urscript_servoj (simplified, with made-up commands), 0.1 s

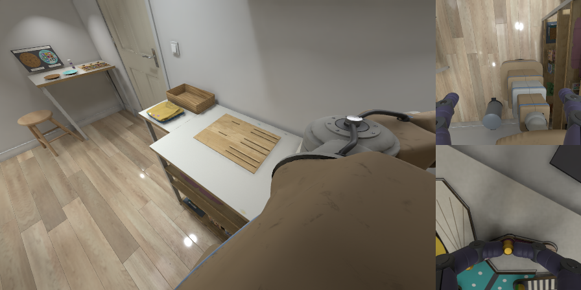R joints 79 132 -127 75 -46 18 -79, -138 -684 20, 0 0 -100, -46 89 0, 7, tips 0 -13 129, 0 11 130. L joints 155 0 -136 81 -59 70 -107, 383 143 411, 0 0 -100, 0 -100 0, 126, tips 0 75 146, 0 -74 147. Torso joints 512. Base. Head -50 45. Camera 69 -66 584, 45 -54 -71, -77 -64 0
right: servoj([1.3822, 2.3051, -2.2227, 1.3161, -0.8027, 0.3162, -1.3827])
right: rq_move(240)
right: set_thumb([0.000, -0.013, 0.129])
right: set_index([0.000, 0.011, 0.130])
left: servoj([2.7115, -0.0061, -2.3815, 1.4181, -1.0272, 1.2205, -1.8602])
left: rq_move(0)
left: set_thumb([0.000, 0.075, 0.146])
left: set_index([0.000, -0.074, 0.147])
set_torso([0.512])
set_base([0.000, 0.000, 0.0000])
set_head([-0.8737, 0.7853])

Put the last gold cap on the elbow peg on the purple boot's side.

right: rq_move(237)
right: set_thumb([0.000, -0.015, 0.129])
right: set_index([0.000, 0.013, 0.130])
set_base([0.000, 0.000, -0.0001])
set_head([-0.8709, 0.7849])
